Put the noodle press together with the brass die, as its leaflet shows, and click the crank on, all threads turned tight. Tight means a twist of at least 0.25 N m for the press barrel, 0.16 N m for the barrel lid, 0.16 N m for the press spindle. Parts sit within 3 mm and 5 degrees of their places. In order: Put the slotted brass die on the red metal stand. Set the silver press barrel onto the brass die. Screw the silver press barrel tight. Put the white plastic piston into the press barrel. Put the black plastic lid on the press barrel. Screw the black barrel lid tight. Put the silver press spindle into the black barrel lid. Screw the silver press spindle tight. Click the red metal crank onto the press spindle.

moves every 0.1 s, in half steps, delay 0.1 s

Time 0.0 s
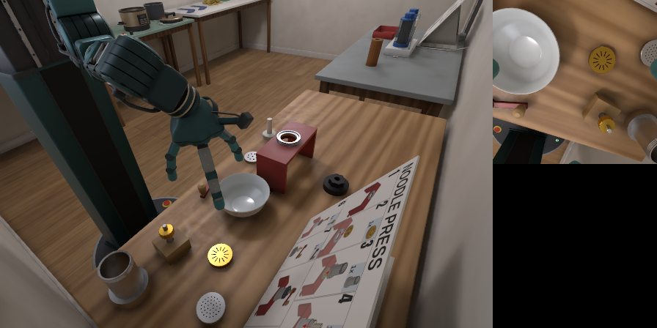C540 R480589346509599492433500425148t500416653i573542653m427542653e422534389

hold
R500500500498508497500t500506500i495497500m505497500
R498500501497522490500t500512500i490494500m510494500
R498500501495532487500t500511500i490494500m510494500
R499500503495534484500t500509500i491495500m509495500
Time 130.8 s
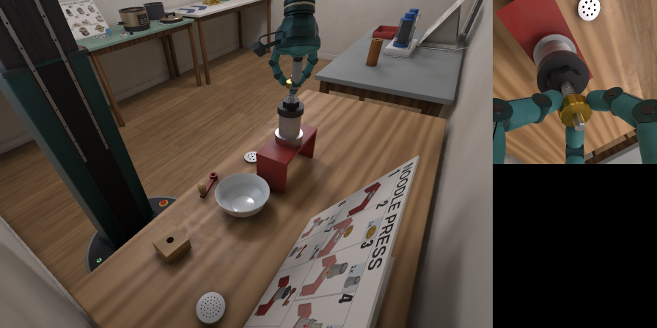C540 R527565401505596528513471595026t500478652i518511652m482510652e462493410

R495498503501610502500
R495500503500610500500
R496500505500610500500
R496498505502608499500
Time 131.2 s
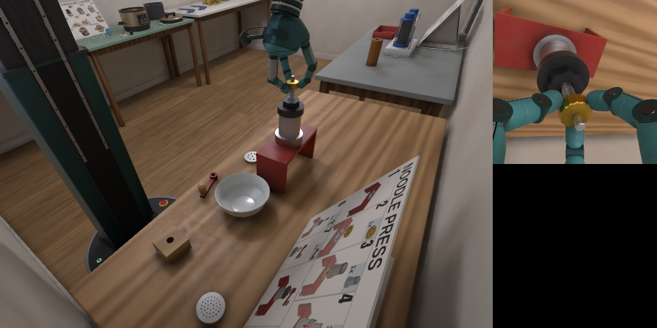C540 R527565401524596515579472554026t500478652i518511652m482510652e463492410

R499500506502608499500
R499500506502610499500
R501498504502610499500
R501498504502610499500
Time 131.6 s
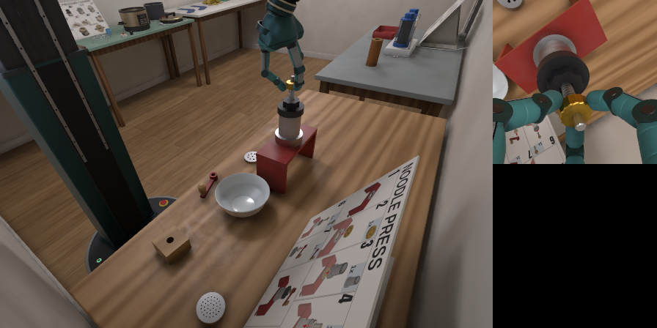C540 R527565401527596490590471468026t500478652i518511652m482510652e463491410

R502500503500610500500
R502500503500610500500
R504498502501610497500
R504498502501610497500
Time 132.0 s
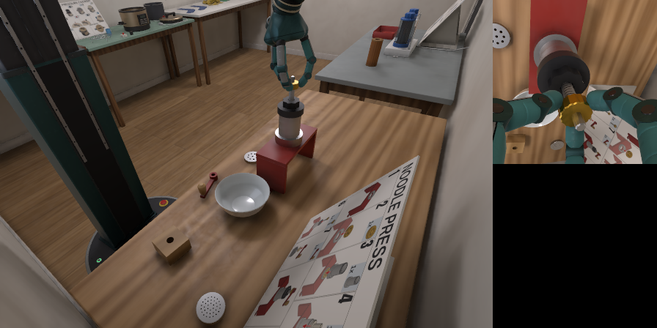C540 R527565402510596473538471412026t500478652i519511652m482510652e463490410

R504500499499610498500
R504500499499610498500
R504498499499610498500
R503500498499610498500
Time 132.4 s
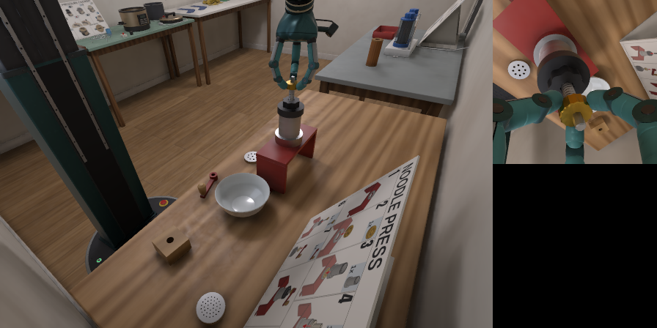C540 R527565402490596473470471409026t500478652i519511652m482510652e463490410

R502500496499610498500i473483482m526484483
R502498496497610499500i473483482
R501500494497610499500i473483482
R502500496497586499500i473483482
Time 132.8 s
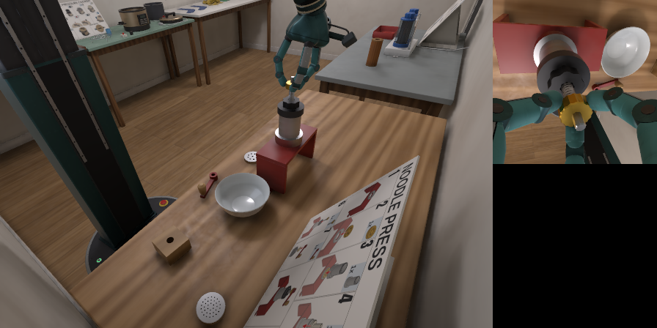C540 R527565402473596490413471461026t500478652i519511652m483510652e463491410

R501498497497542499500i473483482
Ri473483482
Ri473483482
Ri473483482
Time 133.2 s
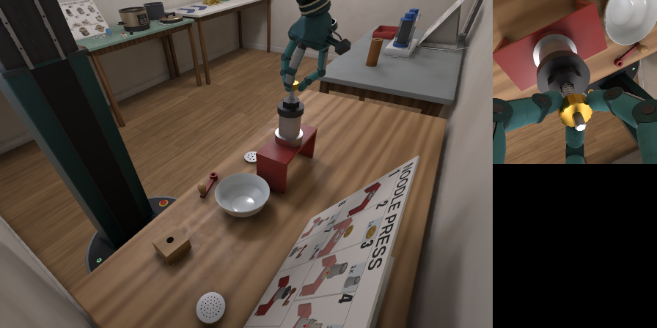C540 R527565402471596500404471497026t500478652i519511652m482510652e463491410

Rt500512495i485491492m514491492
R500498500497498499500t500499500i499500500m501500500
R500498500497494499500i501500500m499500500
R500500500499490498500t500499500i501500500m499501500
R500500500499476498500t500499500i501500500m499501500
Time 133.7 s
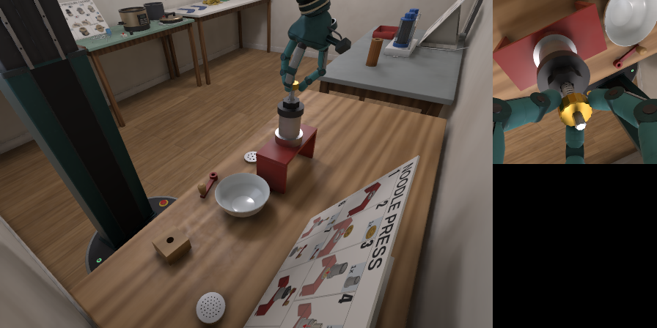C540 R527565402472596499404472494030t500476652i521512653m481511652e462492410

R500500500500454500500t500498500i501501500m498501500
R500500500499438498500t500495500i504502499m495503500
R498498501499432498500i505503499m495503500
R497500502499432498500t500498500i503502500
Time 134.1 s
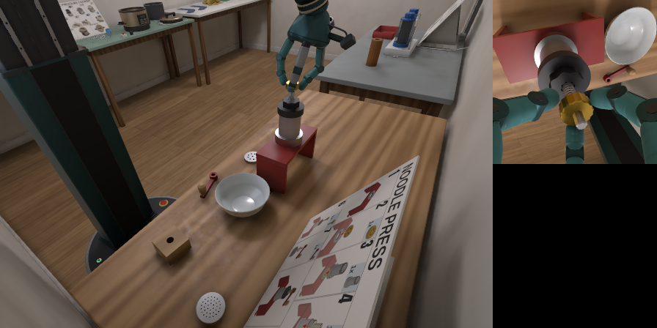C540 R527565402475596488413472460037t500472652i523513652m478513652e462493410

R498498501499432498500
R498500501499448498500
R500500500500476500500
hold
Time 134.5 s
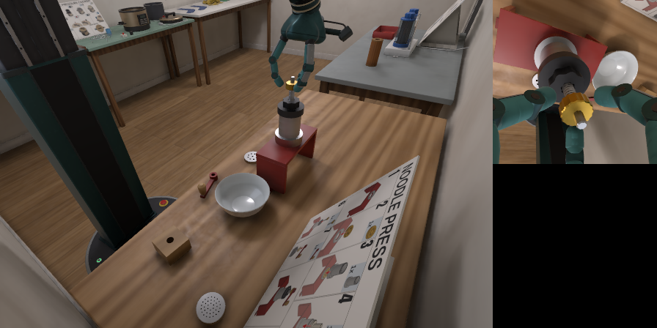C540 R527565402483596478437473428042t500471652i526515652m475514652e461494410

R501500497500500500500
hold
hold
Rt500504500i496497500m504498500
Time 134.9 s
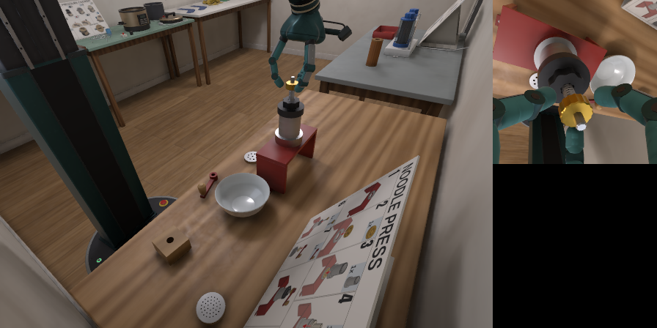C540 R527565402483596478437473427042t500471652i526515653m475514652e461494410

hold
Rt500504500i495497500m504498500
Rt500504500i495497500m504498500
Rt500504500i495497500m504498500
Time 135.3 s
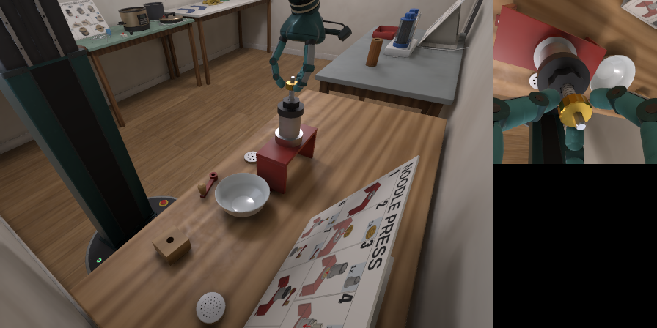C540 R527565402483596478437473427031t500476652i521512653m479512652e461494410

Rt500499500i499500500m504498500
Rt500504498i494496497m506497497
Rt500514494i482490490m516491491
Rt500518492i478487487m520488488
hold
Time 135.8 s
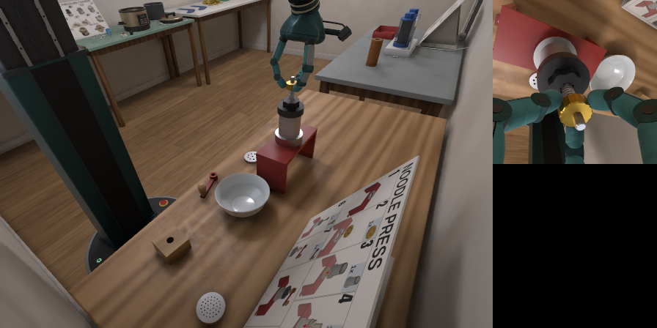C540 R527565402483596478437473427027t500478652i519511652m482510652e461494410

R500498500500520500500t500516493
R502498499500558500500
R502498496501582502500t500517492i478487487m520488488
R502498496502586499500t500519491i476485485m523487486
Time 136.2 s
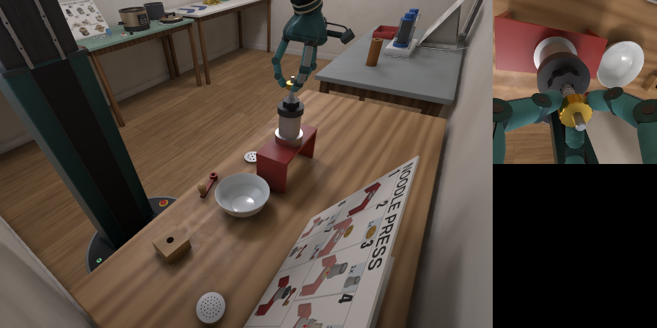C540 R527566401476596486416472454026t500478652i518511652m482511652e462493410

R501498497502576499500t500522489i474484483m526485483
R497498499500562500500i473484482m529483480
R497498499500542500500
R498498501498520501500
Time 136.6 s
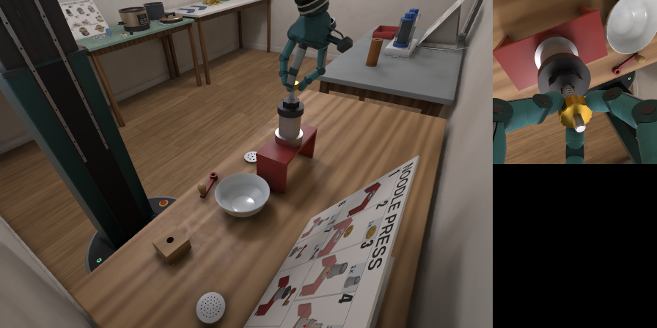C540 R527566401474596498404474492026t500479651i518510651m481511652e461494410

R498498501498508501500
hold
R497498502
hold
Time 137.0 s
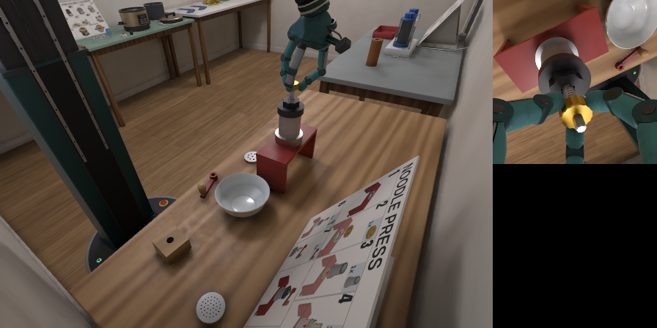C540 R528566401474596499404474496025t500480651i518510651m481511652e461494410

hold
Rt500510496i485492493m516491492
R497496502t500499500i499500500m501500500
R497494502i501500500m499500500
R497494502500502500500t500499500i501500500m499501500
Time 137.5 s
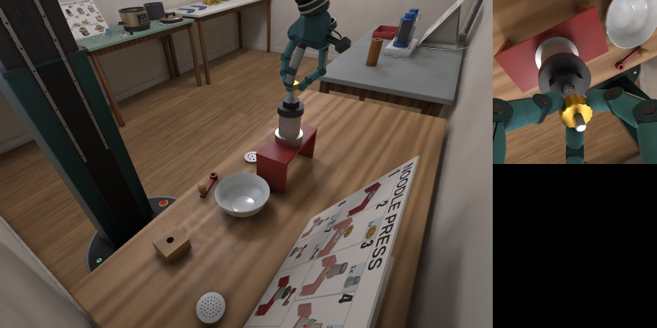C540 R527565401474596499404474497029t500478651i519511652m480512653e461494410

R497492499500500493500t500499499i501500499m498501499
R497488499501498484500t500499499i501501499
R494484499500498478500t500494500i505503499m495503500
R494478499500498476500i505503500
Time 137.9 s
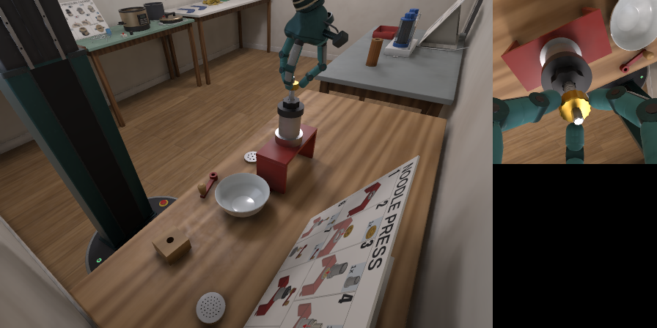C540 R527563401481598500402481496033t500476651i521512652m478513652e457501410

R496472501502496474500t500496501
R496468501503496476500
R493462500500494483500t500499501
R489462498498490487500i500500501
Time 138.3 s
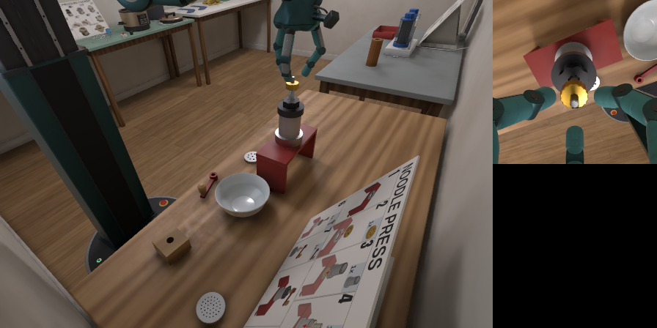C540 R526556401501600500400501493043t500471652i526515652m474515653e445514410

R476474497496484483500
R459488494495478479500
R451496492494474477500
R451502492491474477500
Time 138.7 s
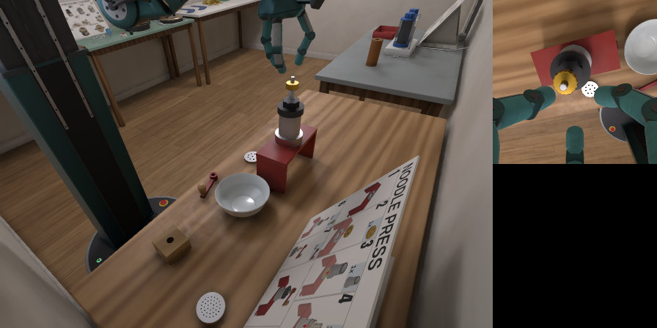C540 R521552401514599498403513480043t500470652i526515653m474515653e437520410

R452506494490474478500
R452508494488474479500
R449508494488472486500
R445508491488470494500
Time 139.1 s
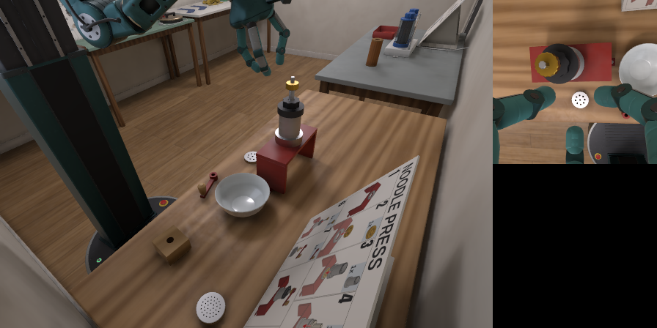C540 R510553399531595494413526459043t500470652i526515653m474515653e421529411

R445508491489472498500
R451506492489474502500
R471504496494484502500
hold
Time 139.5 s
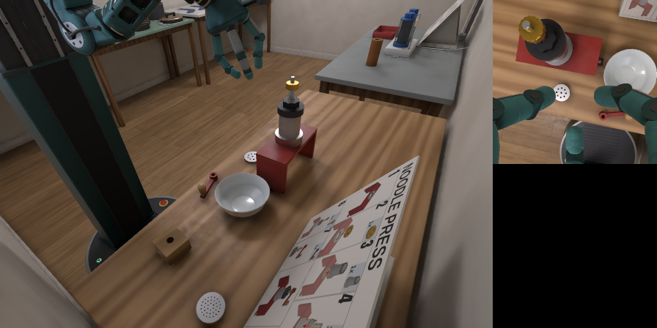C540 R499554397534594493424523440043t500470652i526515653m474515653e410533411

hold
hold
hold
hold
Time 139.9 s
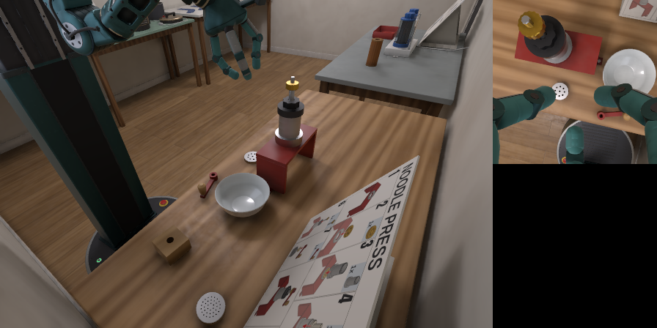C540 R499554397534594493424523440043t500470652i526515653m474515653e410533411

R500510500e502510499
R500524500e502524499
R500534500e502534499
R500532500e502534499
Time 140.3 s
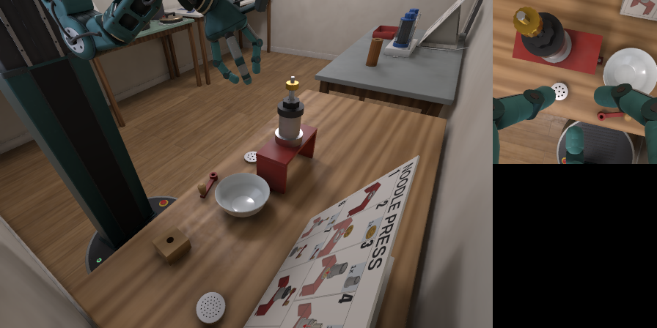C540 R499558397534594493424523440043t500470652i526515653m474515653e410536411

R500518500e502520499
R500504500
hold
hold
